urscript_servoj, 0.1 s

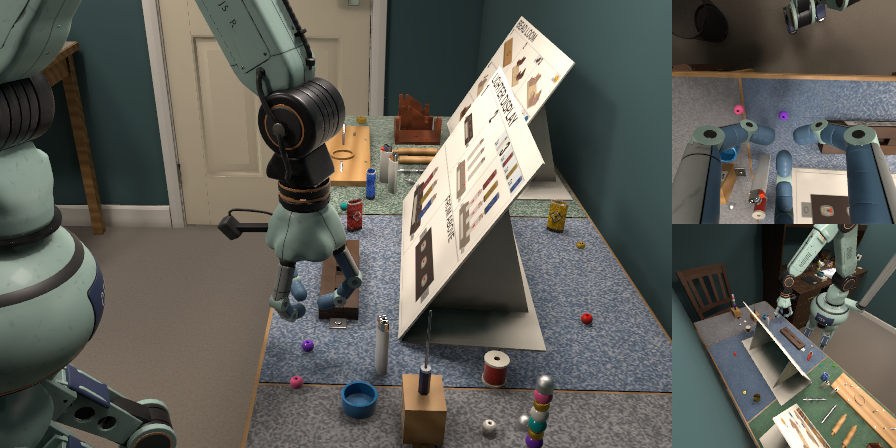R joints 39 23 119 11 32 -87, 308 -267 68, 0 0 -100, 78 63 0, 23, tips 0 -19 132, 17 10 133, -17 10 133. Torso joints 248. Base. Camera 112 -912 548, 30 83 -47, 94 -34 0
servoj([0.6794, 0.4035, 2.0703, 0.1965, 0.5530, -1.5247])
rq_move(213)
set_thumb([0.000, -0.019, 0.132])
set_index([0.017, 0.010, 0.133])
set_middle([-0.017, 0.010, 0.133])
set_torso([0.248])
set_base([0.000, 0.000, 0.0000])

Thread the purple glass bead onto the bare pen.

servoj([0.6771, 0.4253, 2.0709, 0.2032, 0.5309, -1.5306])
